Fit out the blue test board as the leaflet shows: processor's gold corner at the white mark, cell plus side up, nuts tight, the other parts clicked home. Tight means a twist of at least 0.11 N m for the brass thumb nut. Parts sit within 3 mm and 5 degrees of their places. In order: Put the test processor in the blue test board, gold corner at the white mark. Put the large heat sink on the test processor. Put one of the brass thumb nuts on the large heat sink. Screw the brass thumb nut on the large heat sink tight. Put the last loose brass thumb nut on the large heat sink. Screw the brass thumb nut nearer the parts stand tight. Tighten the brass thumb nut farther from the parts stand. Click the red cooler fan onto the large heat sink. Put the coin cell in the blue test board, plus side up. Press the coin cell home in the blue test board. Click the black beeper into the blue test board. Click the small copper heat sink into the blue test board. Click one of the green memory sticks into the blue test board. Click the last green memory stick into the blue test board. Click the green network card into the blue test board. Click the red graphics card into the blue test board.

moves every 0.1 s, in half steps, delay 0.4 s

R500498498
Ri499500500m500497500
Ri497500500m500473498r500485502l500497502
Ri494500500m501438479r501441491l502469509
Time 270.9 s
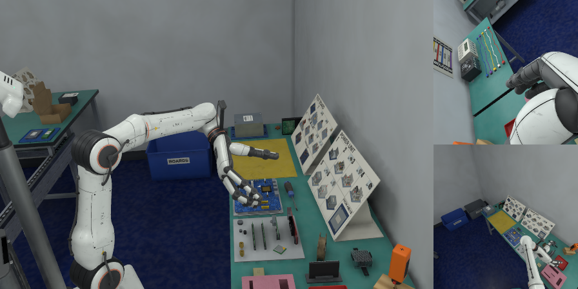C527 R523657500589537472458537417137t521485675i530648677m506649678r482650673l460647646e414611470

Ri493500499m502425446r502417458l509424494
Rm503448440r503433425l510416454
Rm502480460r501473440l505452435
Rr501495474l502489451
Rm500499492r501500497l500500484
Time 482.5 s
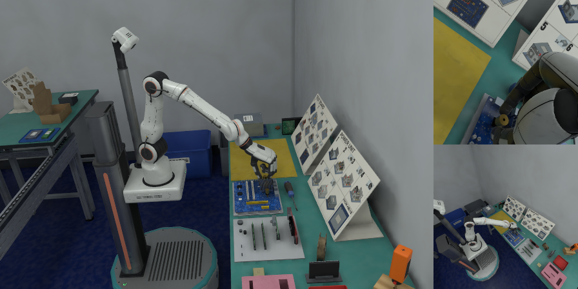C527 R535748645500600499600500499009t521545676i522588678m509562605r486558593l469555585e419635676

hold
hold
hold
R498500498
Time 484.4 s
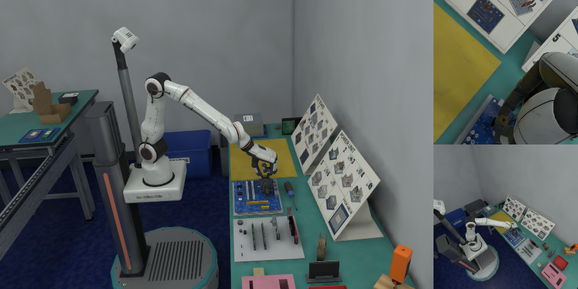C527 R536748645500600500599500511000t520550676i523581678m509562601r486557590l470556581e421636674

R498498498498530500500t509531488m500500496r499501496l500501497
R498498498498530500500m500500496r499501496l500501497
R496498499498530500500t511531488m500501496r499501497l500501497
R496498499498530500500
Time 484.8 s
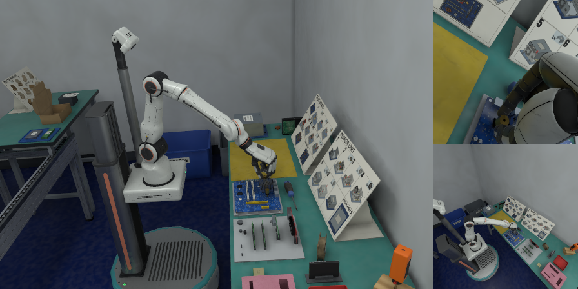C527 R536748645500600501599500487000t517550676i524581678m509562596r486558585l470557577e418635677

R496498499498532500500t512531488m500501498r500502499l500501499
R496498499498532500500
R496498499498526500500
R495498497498514502500
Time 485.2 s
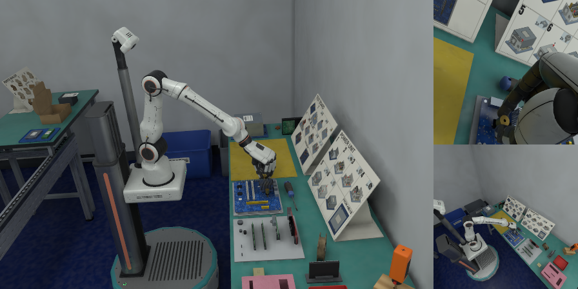C527 R536748645500600501594500465001t516550676i524581678m509563591r486559580l469559573e416635679

hold
Rt512531488
hold
R498498500500500500500
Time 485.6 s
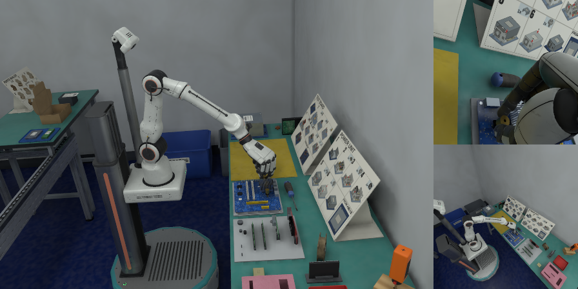C527 R536748645501600500585500447000t517551676i524581678m509564589r486561579l469560572e416635680

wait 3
Rt508521493i502480492
Rt502505499i500495499
Rt500499500i500501500
Rt501499500i501501500
Rt501498500i500501500
Rt501498500i500502500
Rt501497500i500503500
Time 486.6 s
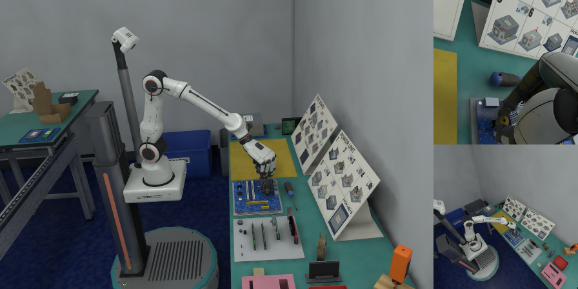C527 R536748645500600500584500446002t518550676i523582678m509564589r486561579l469560572e417635680

Rt500498500i500503499
Rt501499500m500500503r500499502l500499502
Ri499501500m500499507r500499505l501498505
Rt502500501i499501501m500499505r500499505l502496506
Rm500499509r500498509l501499505
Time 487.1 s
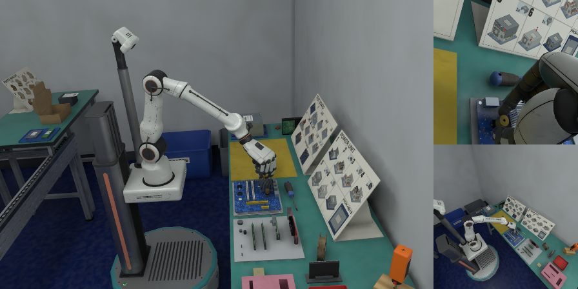C527 R536748645500600500584500446007t519546676i523585678m509564589r486561579l469560572e417635680

Ri499500500m499501506l500500505
Rt501500500m499501505r500501505l500500504
Rm500500503r500500503
R498498498500498500500m500500503l501500502
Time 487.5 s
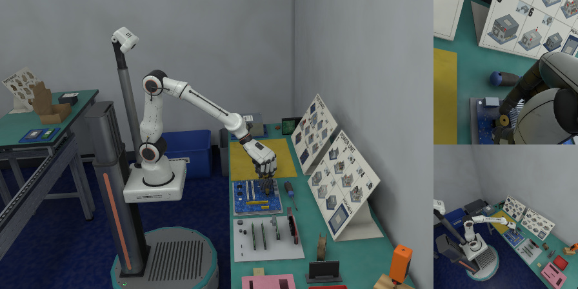C527 R535748645500600500584500446009t520545676i523588678m509562595r486559584l469557577e417635680

R498498498500488500500m500500503l501500502
R496498499500478500500m500500502r500499501
R496498499500474500500m500499502l500499501
R498498498500472500500
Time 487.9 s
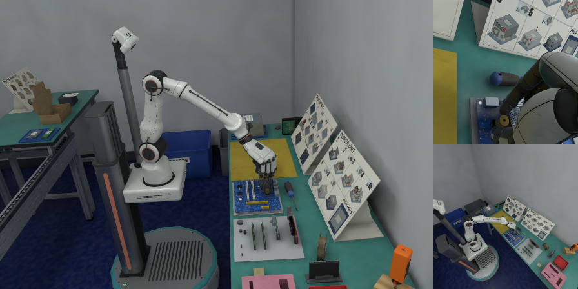C527 R536748645500600500584500446009t521545677i522588678m509563602r486559592l469556582e417635680

R498498498500470500500
R498498498502470500500
R500498498502470500500
R500498500502470500500
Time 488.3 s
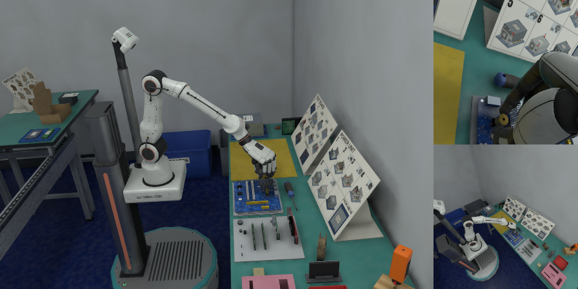C527 R535748645500600500591500458009t521545677i522588678m509562605r486557593l470556584e416635680

R498498500502468500500
R498498500502464500500
R498498498502460500500
R500498500502458500500
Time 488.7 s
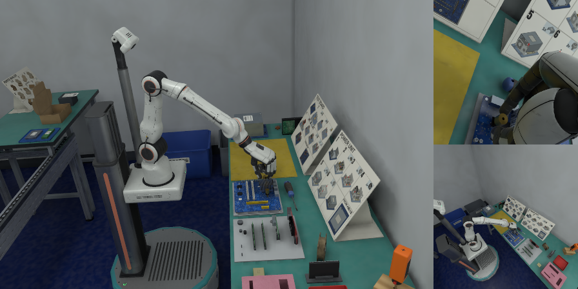C527 R535748644499600499598501480009t521545677i522588678m509562606r486557594l470555585e417635678

R500500500502466500500
R498498500502478500500
hold
R498500500502498500500
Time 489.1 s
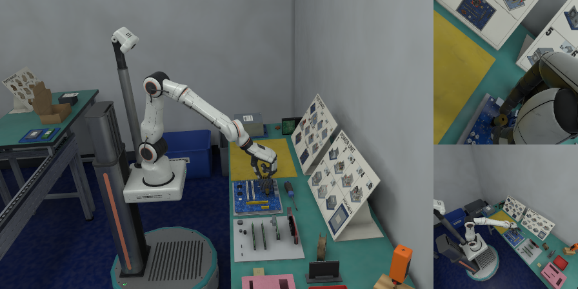C527 R535747645500600499600500508009t521545677i522588678m509562606r486557594l470555585e419636675

R498500500
hold
Rt500505500i500496500
Rt500506500i500495500
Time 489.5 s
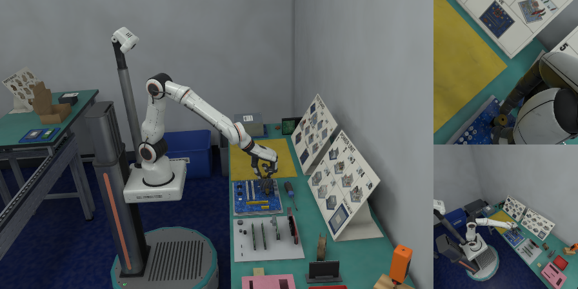C527 R535747645500600499597500526009t521545677i522588678m509562606r486557594l470555585e422637673

Ri501494500
Ri500499500
Rt501509497i502490497m500500498r500500499l501500499
Rt502522492i503478492m500500496r500500496l501501496
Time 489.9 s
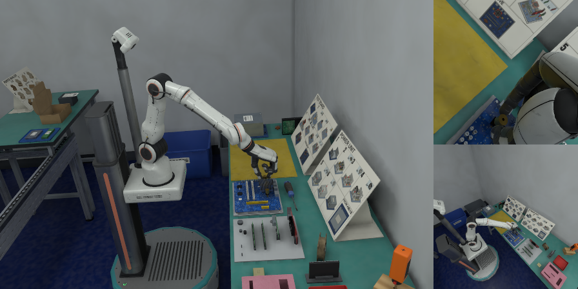C527 R535747645500600500597500526005t521548677i522586678m509562606r486557594l470555585e422637673

Rt504532487i506468486m500499495r500500496
Rt504532487i506468486m500500495r500500496l501501496
Rt504532487i506467486m500500495r500500496l501501497
Ri506468486m500500496r500500496l501501497
R498498500500504500500m500500496r500501496l500501497
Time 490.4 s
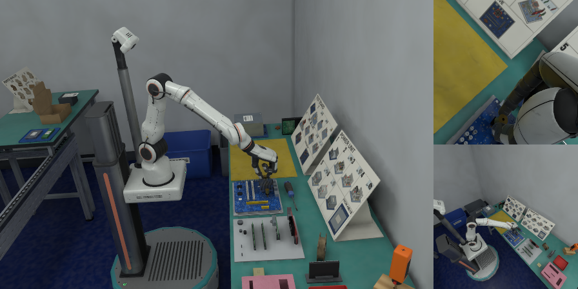C527 R535747645500600500597500526000t521551676i522583678m509562603r486557591l470556582e422637673

R498498500500520500500m500500496r499501496l500500497
R498498500500534500500m500500496r499501496l500501497
R498498500498538500500m500500496r499501497l500501497
R498498498498534500500
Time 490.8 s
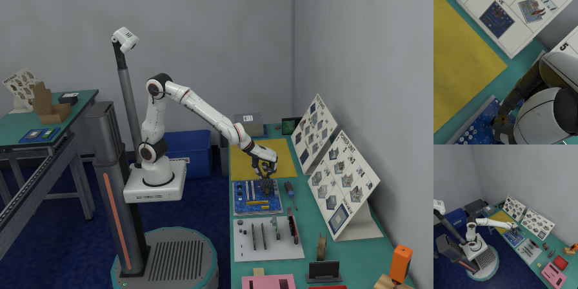C527 R535747644500600500597500525000t521552676i523583678m509562597r486557586l470557578e422637673

R500498498498518500500t508532487m500501497r500502498l500501498
hold
hold
R497498497500514500500t510532487m500501499r499502499
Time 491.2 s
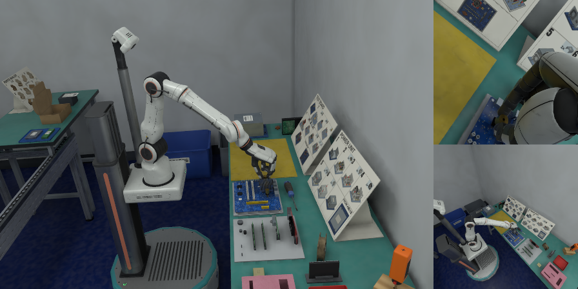C527 R535747645500600500600500502000t518552676i523583678m509562592r486558581l469559574e419636675

R497498497500530500500
R498498498498534500500
R497498497498532500500t512532487
R497496497498526500500
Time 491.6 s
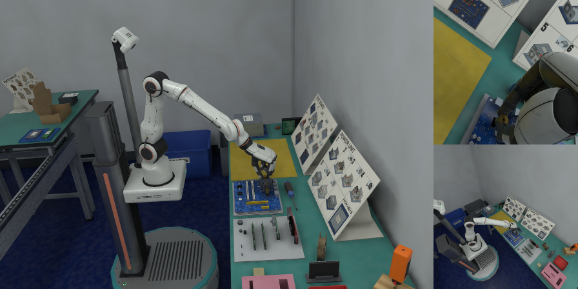C527 R535748645500600500600500495000t517552676i524583678m509563590r486560580l469560572e418635676

R497496497498516500500t514533487
hold
Rt515533487
hold
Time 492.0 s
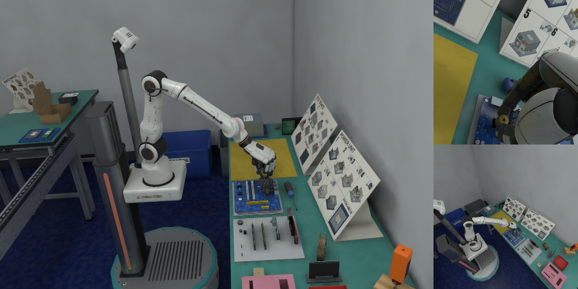C527 R535748645500600501596500472000t516552676i524583678m509564589r485561579l469560572e416635678

R497498497500504500500t516533486
R498498498500518500500
R498498502500528500500
R499498504500534500500
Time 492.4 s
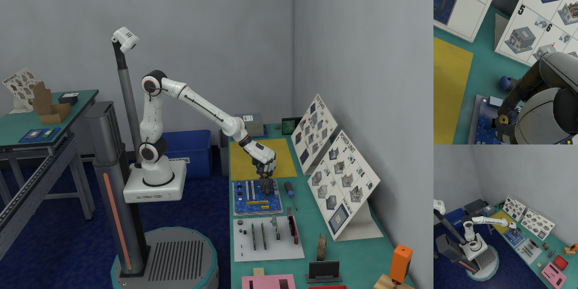C527 R535748645500600500595500468000t516552676i524583678m509564589r485561579l469560572e416635679

R499498504500536502500
R501496504498526502500
R500496502498512500500t515533487i505469487
hold
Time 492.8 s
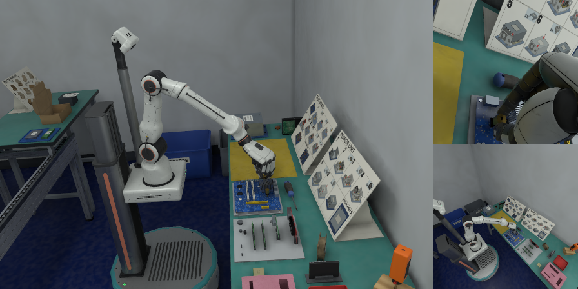C527 R535748644500600500589500454000t519552676i523582678m509564589r485561579l469560572e416634680

hold
hold
hold
Rt509521493i503482493
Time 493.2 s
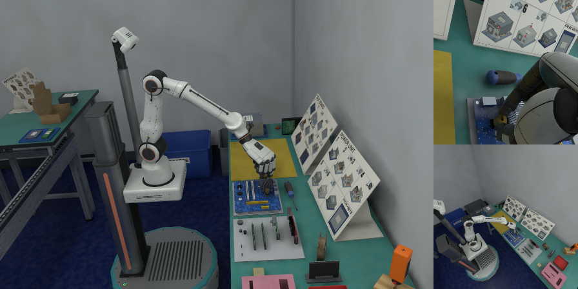C527 R535748644500600500581500441000t518552676i522582678m509564589r485561579l469560572e417635680

Rt501504499i500497499
Rt500499500i500501500
R498498500t501499500i500501500
Rt501498500i500501500
Rt501498500i500502500
Rt501495500i499504500m500498504r500498503l501498503
Rt502496500i499505500m500499506r500499505l500498505
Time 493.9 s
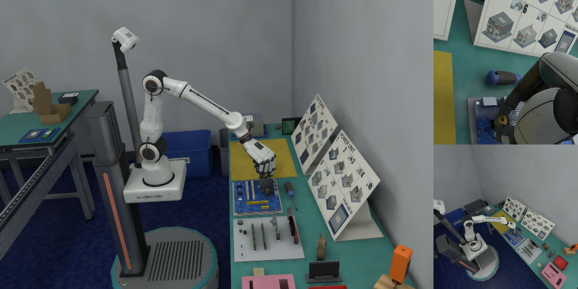C527 R535747644500600500581500441004t518549676i522584678m509564589r485561579l469560572e417635681

Rt502498500i499502500m500497507r501496507l501497508
Rm499499509r500498508
Ri500498500m499500506r500499506l500500504
Rm500501506r500501505l501500502
Rm500500503r500500503l501500502
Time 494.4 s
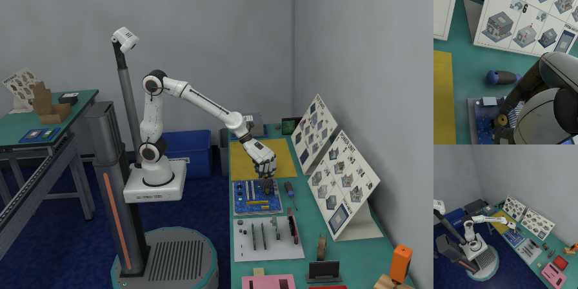C527 R535747644500600500581500441010t519545676i522589678m510562593r485559583l469558575e417635681

Rm500500503r500500503l501500502
Rm500501503l500500502
R498492500l500499502
R498476500
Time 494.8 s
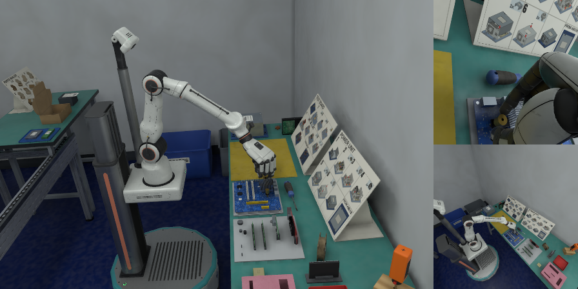C527 R535747644500600500581500441009t521545676i522589678m509561601r486557591l469556582e417635681

R500456500
R498442500503496497500
R499436504507490496500
R503428514515486493500
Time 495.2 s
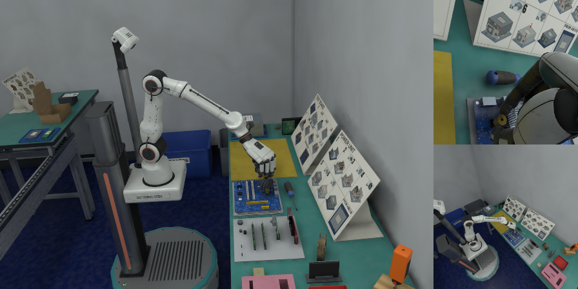C527 R535746644500600500581500441009t521545676i522588678m509562605r486557594l469555585e416635681

R507426523518482488500
R509430531521478485500
R511438541523476483500
R513448548524476480500
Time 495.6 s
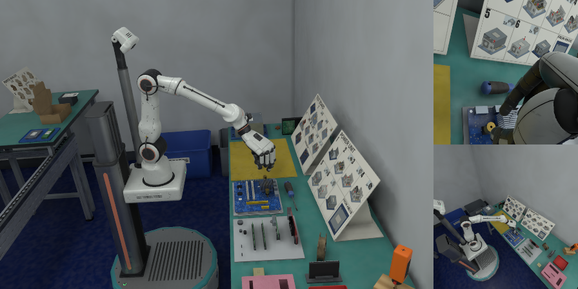C527 R535734646502600504584500445009t521545676i522588678m509562606r486557594l469555585e411634682

R512458557524474478500
R512472565524474476500
R511484571523476475500
R510498576522480477500
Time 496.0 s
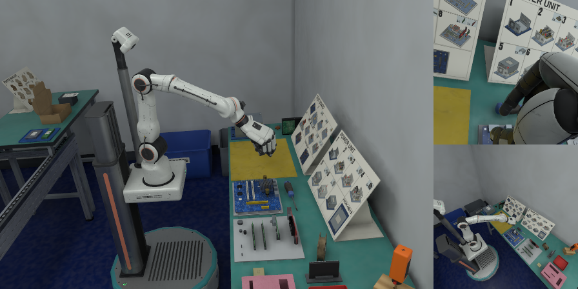C527 R538720654512597520591497460009t521545676i522588678m509562606r486557594l469555585e405633683

R507508572518484480500
R504514554514490487500
R500514537509494492500
R498510519
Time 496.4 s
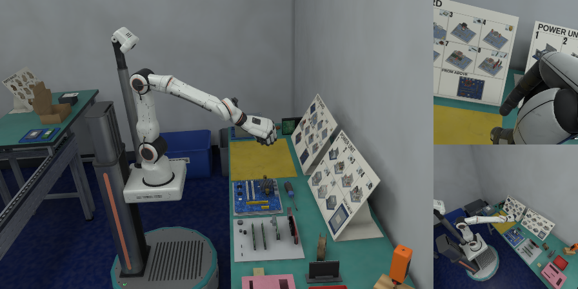C527 R542714670523590537596486476009t521545676i522588678m509562606r486557594l469555585e402633683

hold
hold
hold
B500501500
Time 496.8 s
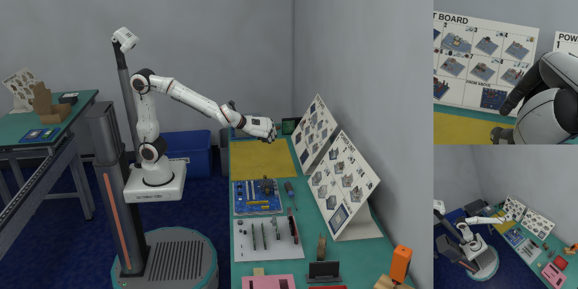C527 R543716681527585545596479482009t521545676i522588678m509562606r486557594l469555585e403633684

B501507500
B502516500
B504527500
B505536500
B506543499
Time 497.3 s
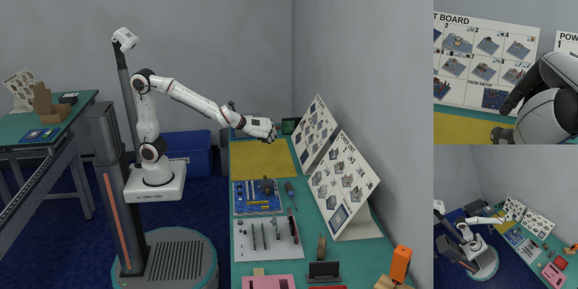C527 R543716681527585545596479482009t521545676i522588678m509562606r486557594l469555585e403633684

B507550499
B508556500
B509561500
B509565499
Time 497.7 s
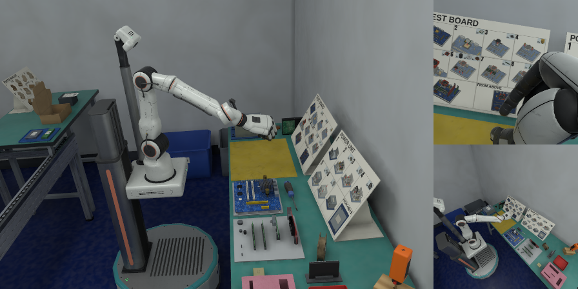C527 R545716692527585546596479482009t521545676i522588678m509562606r486557594l469555585e404633694

B509566499
B509567500
B509566500
B509564499
